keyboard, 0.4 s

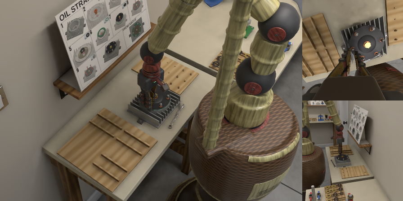R 29 1239 1024, 0 100 1, 76 0 65, 13. Camera 1329, 2 77 64, 100 -3 0

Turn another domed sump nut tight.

> a21 f1 w24
